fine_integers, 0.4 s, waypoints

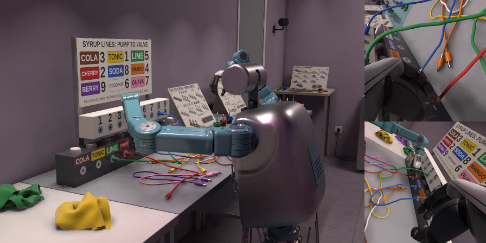R 424 -368 288, 9 17 -98, 57 80 19, 24, tips 15 27 124, 24 67 125, 6 66 125. L 635 97 94, 28 14 -95, -4 99 14, 20, tips 19 -31 124, 24 -67 125, 7 -66 125. Base. Camera -332 1569 520, 44 -88 -18, -90 -44 0
42431,-36835,28784,9474,29503,2951,2406,1515,2740,12439,2352,6653,12522,624,6639,12549,63451,9680,9398,-287,28473,2031,2022,1852,-3110,12365,2359,-6681,12520,712,-6585,12519,0,0,0

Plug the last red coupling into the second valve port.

42435,-36823,28771,9478,29502,2942,2436,1528,2705,12447,2348,6636,12597,622,6660,12557,59231,14577,9888,-6292,28573,2147,2467,1551,-2707,12442,2369,-6726,12519,664,-6721,12509,-8,-5,0
